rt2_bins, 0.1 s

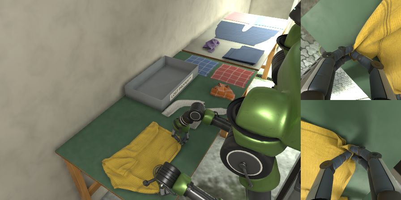R 454 -111 18, 0 0 -100, -91 -41 -1, 0, tips 0 -7 145, 12 6 146, -12 7 147. L 364 200 25, -1 0 -100, 82 -57 0, 0, tips 0 8 144, 12 -3 146, -12 -3 146. Base. Camera 39 663 1004, 48 -61 -62, -80 -59 -4

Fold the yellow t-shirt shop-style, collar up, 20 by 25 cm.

0 128 128 130 128 129 129 254 128 128 128 128 128 128 128 128 128 130 128 132 128 128 128 255 128 128 128 128 128 128 128 128 128 128 128 128
